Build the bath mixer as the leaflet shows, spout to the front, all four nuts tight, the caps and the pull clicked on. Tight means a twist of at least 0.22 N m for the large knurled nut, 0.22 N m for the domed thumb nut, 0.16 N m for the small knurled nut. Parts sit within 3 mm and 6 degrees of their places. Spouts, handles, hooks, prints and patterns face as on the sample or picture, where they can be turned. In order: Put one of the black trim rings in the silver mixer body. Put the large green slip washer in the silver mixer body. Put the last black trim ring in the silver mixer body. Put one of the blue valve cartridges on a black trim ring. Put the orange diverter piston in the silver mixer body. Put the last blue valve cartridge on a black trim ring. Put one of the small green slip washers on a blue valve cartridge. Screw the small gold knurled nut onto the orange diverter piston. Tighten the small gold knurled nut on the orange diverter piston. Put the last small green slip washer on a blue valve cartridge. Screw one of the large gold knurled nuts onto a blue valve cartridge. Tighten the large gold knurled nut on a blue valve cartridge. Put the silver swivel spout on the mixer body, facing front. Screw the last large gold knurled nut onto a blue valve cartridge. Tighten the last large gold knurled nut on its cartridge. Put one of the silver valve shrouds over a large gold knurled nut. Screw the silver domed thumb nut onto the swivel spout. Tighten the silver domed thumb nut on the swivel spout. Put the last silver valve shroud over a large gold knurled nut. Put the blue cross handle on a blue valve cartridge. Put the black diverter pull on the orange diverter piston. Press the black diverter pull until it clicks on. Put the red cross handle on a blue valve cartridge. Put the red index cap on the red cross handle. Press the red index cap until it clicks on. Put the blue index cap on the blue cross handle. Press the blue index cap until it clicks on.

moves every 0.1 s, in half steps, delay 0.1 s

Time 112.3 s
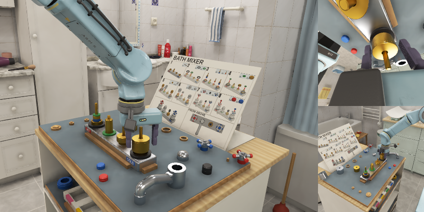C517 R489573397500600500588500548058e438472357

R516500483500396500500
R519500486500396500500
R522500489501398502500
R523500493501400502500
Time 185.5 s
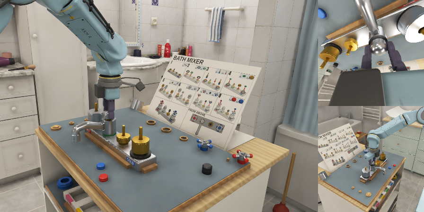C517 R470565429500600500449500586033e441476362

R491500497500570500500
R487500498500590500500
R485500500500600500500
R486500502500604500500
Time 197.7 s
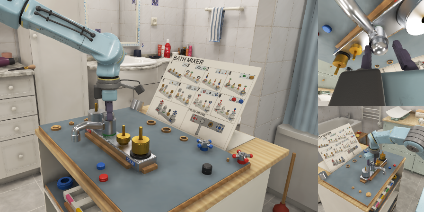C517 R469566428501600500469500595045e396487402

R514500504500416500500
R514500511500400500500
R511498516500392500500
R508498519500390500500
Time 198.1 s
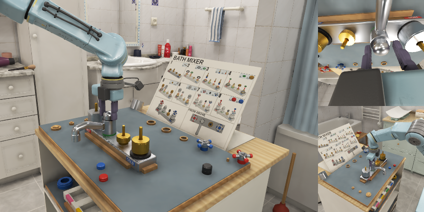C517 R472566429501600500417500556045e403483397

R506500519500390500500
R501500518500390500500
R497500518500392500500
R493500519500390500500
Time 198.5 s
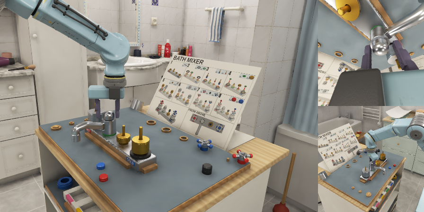C517 R472566433500600500403500476045e410480392

R488500516500390500500
R485500513500392500500
R484498511500390500500
R483500507500390500500
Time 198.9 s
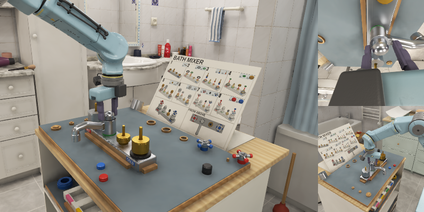C517 R470565436500600500452500412045e415478387

R482500503500390500500
R480500497500390500500
R480500496500392500500
R483500491500390500500
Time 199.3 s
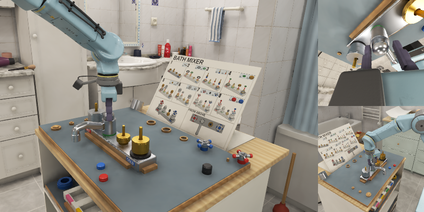C517 R466565437500600500534500406045e419476382

R486500488500392500500
R489502484500392500500
R491500484500390500500
R494498481500390500500
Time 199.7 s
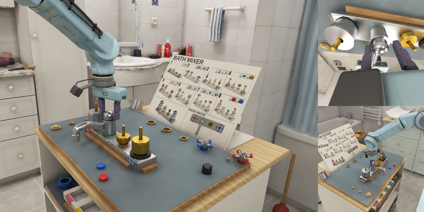C517 R463566434500600500592500461045e422473376

R499500482500390500500
R503502482500394500500
R508500483500394500500
R509500483500396500500
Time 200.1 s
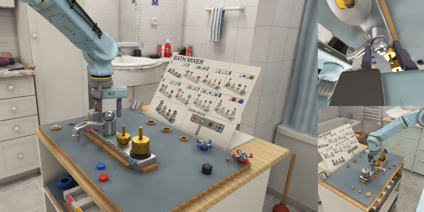C517 R463565430500600500591500542045e427472370

R512500486500396500500
R516500489500396500500
R517500493500396500500
R518500497500396500500
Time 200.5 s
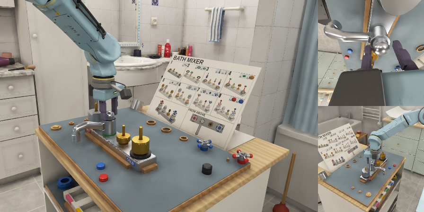C517 R466565427501600500534500594045e432472365

R519500501501398502500
R516500504501410502500
R509500508500430500500
R503500510500456500460
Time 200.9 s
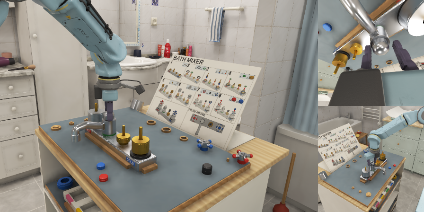C517 R469565428500600500464500593045e439475362

R502502506500482500460
R502502501500496500460
R500500500500500500467
hold
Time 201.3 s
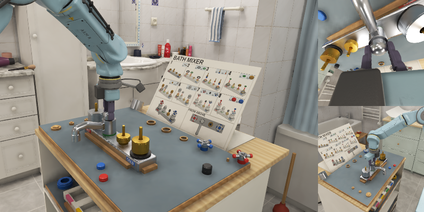C517 R470565429500600500451500587033e441476362

hold
hold
hold
R497500497500522500500
R493500496500546500500
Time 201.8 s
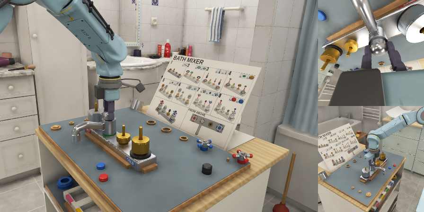C517 R470565429500600500451500587033e441476362

R491500497500570500500
R487500498500590500500
R485500500500602500500
R486500502500604500500
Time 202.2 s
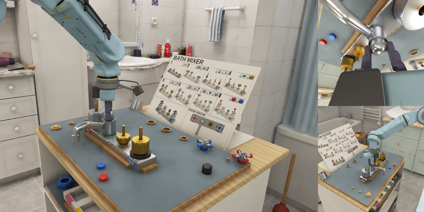C517 R468566428500600500499500600033e436474364

R487500506500604500500
R488500508500604500500
R491500511500604500500
R491500513500604500500
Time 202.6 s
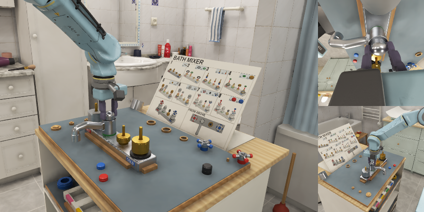C517 R465566429500600501571500570033e430473368

R496500514500606500500
R498500515498610501500
R500500515498608501500
R504500513500608500500
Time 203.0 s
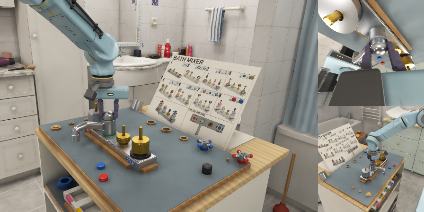C517 R463566432500600501600500497033e425473373

R508500512500610500500
R510500512500610500500
R513500509500610500500e478510532
R514500506500608500500
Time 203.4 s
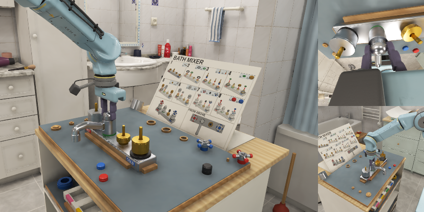C517 R465566435500600500565500424033e421474378

R516500504500608500500
R516500499500612500500
R516500497500610500500
R515500494501610502500
